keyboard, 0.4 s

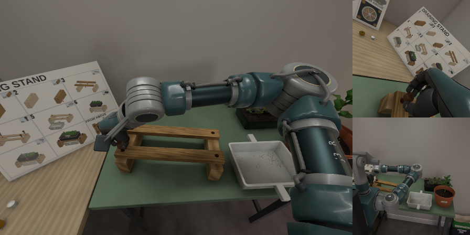R -175 346 253, -7 100 3, -91 -7 41, 17, tips 15 31 124, 22 63 125, 3 62 126, -13 57 122, -28 59 110. Base. Head -3 43. Camera 476, 0 68 73, 100 0 0

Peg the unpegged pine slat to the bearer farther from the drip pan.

> a15 r17 w7 z13 thumb 0 -7 0 index 0 7 0 middle 0 8 0 ring 0 10 0 little 1 10 0
